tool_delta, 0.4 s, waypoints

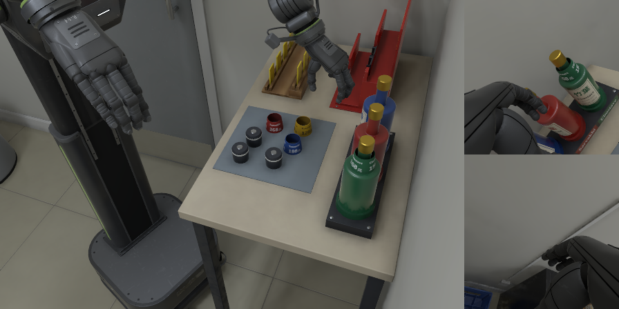R -174 333 424, 0 100 0, 72 0 -70, 81, tips 13 -10 103, 18 89 104, 3 90 105, -11 90 102, -24 88 86. L 148 582 723, 1 100 0, -79 1 61, 52, tips 13 -7 105, 20 -72 106, 5 -71 105, -8 -33 55, -18 -33 49. Base. Camera 823, -6 72 69, 100 9 0

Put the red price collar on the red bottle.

R500500500 L461615606499500500501t500500500i500500500m500500500r500500499l500500500 B500500500
